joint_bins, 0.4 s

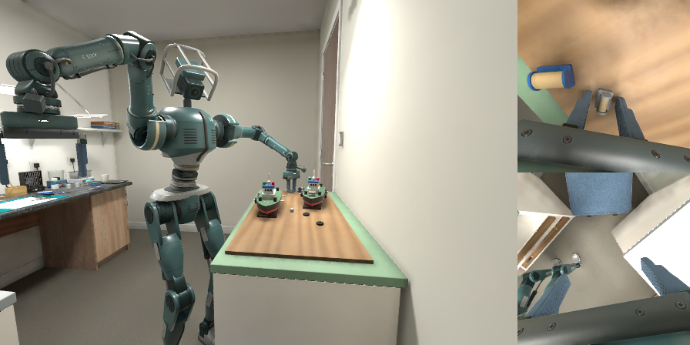R joints 138 15 122 86 31 62 109, 356 -579 264, 0 0 -100, 0 -100 0, 110. L joints 81 101 -111 100 -94 61 -12, 271 560 30, 0 0 -100, -19 -98 0, 37. Torso joints 460. Base. Camera 995 -687 330, -61 78 -13, 79 62 0

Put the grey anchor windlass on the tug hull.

128 128 128 128 128 128 128 255 127 127 127 127 128 126 128 1 128 128 128 128
